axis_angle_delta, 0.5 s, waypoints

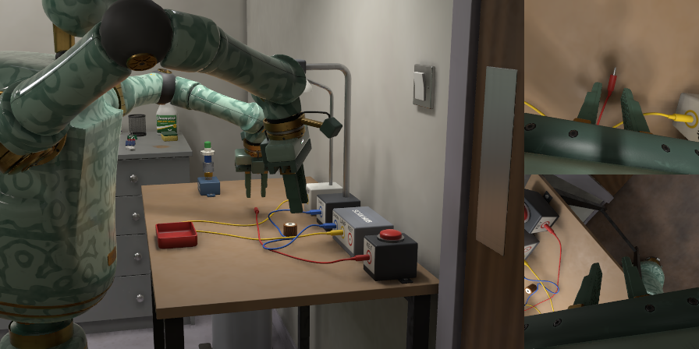R 525 -145 205, 17 13 -98, -24 -95 -17, 30. L 417 494 60, -4 24 -97, 99 16 0, 29. Base. Camera 513 -1269 503, -4 97 -22, 100 4 -1

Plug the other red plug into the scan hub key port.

right position: 0.0 0.0 0.0
left position: 0.2 0.5 -4.7; rotation: 0.01 0.12 0.99 0.5
base: 0.0 0.0 0.0
